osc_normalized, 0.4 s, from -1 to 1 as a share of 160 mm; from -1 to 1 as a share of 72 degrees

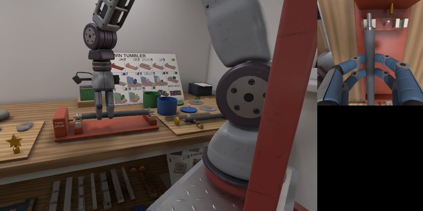R 736 52 70, -1 1 -100, 87 -49 -1, 14, tips 18 -15 146, 18 15 145, -18 15 146, -18 -15 145. Base. Camera 205 420 290, 60 -75 -28, -78 -63 3

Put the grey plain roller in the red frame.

[-0.004, -0.008, -0.046, 0.002, -0.001, -0.007, 1.00, 0.000, 0.000, 0.000, 0.000, 0.000, 0.000, 0.000, 0.000, 0.000, 0.000, 0.000, 0.000, 0.000, 0.000, 0.000]
